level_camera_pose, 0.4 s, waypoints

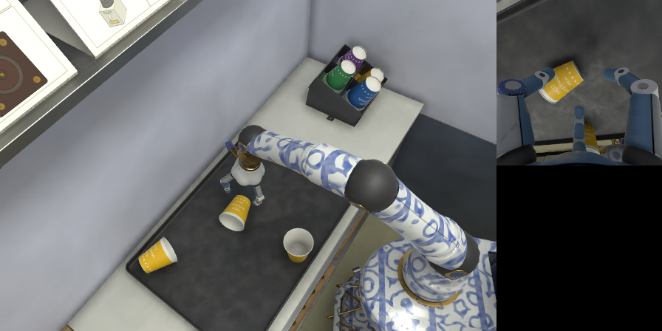R -84 1002 593, -16 99 5, 98 15 12, 84, tips 0 -50 147, 43 25 147, -43 25 146. Base. Camera 1111, -6 83 56, 100 7 0
R479751398484599505598515512084t500500500i500500500m500500500 B500500500

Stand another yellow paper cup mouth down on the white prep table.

R478759399484598505598516512084t500501500i500500501m501499500
